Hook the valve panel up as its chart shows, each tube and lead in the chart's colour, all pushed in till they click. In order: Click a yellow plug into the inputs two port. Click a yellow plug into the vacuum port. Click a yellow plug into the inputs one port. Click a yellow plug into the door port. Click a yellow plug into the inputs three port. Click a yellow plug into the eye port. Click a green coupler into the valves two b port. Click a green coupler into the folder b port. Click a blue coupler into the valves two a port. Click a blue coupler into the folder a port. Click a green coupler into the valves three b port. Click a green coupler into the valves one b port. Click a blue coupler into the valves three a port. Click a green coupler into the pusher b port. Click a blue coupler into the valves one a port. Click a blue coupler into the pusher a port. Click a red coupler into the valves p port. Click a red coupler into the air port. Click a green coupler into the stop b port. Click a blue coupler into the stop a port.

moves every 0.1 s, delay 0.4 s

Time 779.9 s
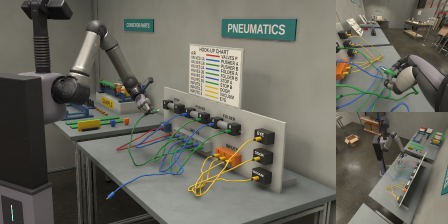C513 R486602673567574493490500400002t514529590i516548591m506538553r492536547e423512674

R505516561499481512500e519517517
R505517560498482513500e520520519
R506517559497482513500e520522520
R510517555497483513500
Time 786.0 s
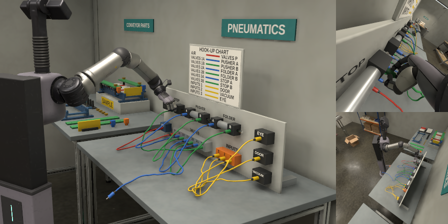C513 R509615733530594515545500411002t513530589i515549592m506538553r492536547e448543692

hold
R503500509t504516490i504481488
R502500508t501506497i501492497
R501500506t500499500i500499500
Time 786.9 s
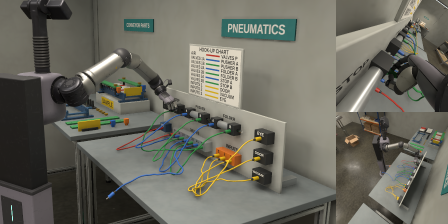C513 R510615734531594516546500411004t512529589i514553593m506538553r492536547e448543693

R484489490m500500505r500499505
R482485488i500501500m500500505r500499504
R477480485t501499500r500499504
R475477481500502499500m499499503
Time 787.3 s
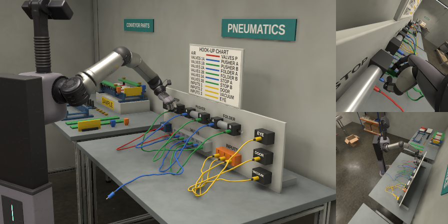C513 R508615733530594516546500411014t512521590i514559592m506537556r492535550e446539692

R476478472500505497500
R480483462500508495500
R486491452500512493500m500500501
R491498444500516492500e487481484
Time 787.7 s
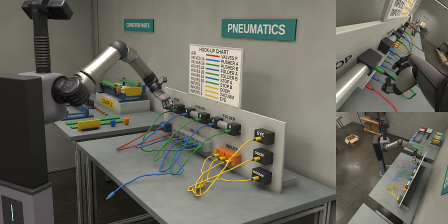C513 R500608728531594516545500411016t514520590i514560592m505537561r492534555e443531687

R494503440500518491500
R495505438499519490500
R496505438498518490500
R496505438497518490500
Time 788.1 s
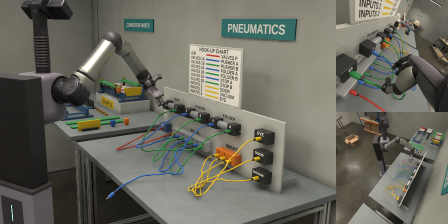C513 R496605714539591512535498406016t514519590i514560592m505536562r492534555e438522680

R497505439497518490500
R496506439496518490500e496498501
R497507439497517491500e499500501
R497509440499516493500
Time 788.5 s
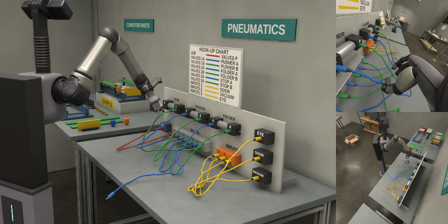C513 R496607692551586501513494401016t514519590i514560592m505536563r492534555e435518677

R498514441503514495500
R500520441506511497500
R500524442510509499500
R500527443512508500500
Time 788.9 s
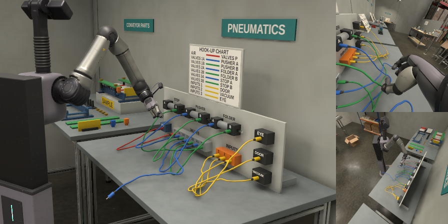C513 R495609671559580488492490401016t514519590i514560592m505536563r492534555e435518676

R500527444513507500500
R500528443513507500500
R501528443513506500500
R501528443513506499500
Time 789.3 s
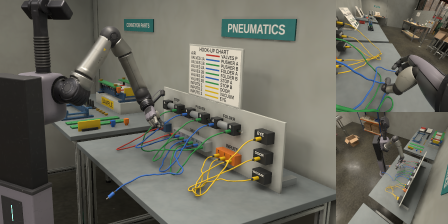C513 R496617651559580489480501402016t514519590i514560592m505536563r492534555e440518670

R500527443512506499500
R498526444512507499500
R492522445511509501500
R485518448510511502500e515511468
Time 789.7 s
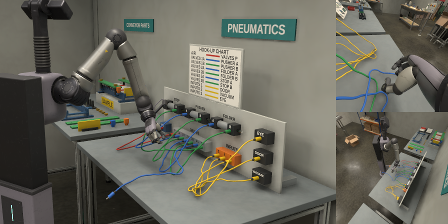C513 R497627631559581497473516405016t514519590i514560592m505536563r492534555e448521663

R476512450509514504500e510509482
R469507453508516505500e508509494
R465503454507517506500e509511502
R463502454507518506500e514517508
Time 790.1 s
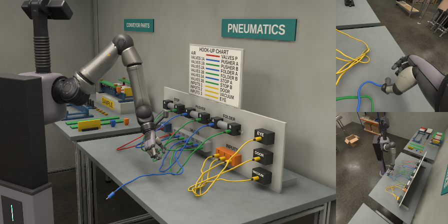C513 R495636612558581502464529411016t514519590i514560592m505536563r492534555e455526651

R463502453507518506500e518523509
R463502454508518506500
R463502455508518505500
R464502458508518505500
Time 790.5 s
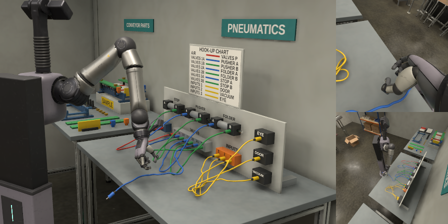C513 R484638596553585499445534423016t514519590i514560592m505536563r492534555e458529649

R469503467507518504500
R475503478505519505500
R483503492503520506500
R489503504502520506500
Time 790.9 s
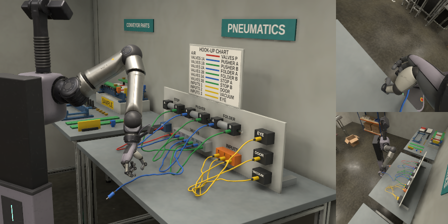C513 R471639580547588497429537440016t514519590i514560592m505536563r492534555e464538648

R493504511502521507500
R495504513502521507500
R495504513502522507500
R495504513502522506500
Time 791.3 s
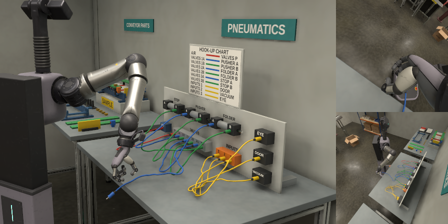C513 R464641575541591492415534460016t514519590i514560592m505536563r492534555e468547649

R495504513503522506500
R495504513504521506500
R495504512505521506500
R495504512505521505500
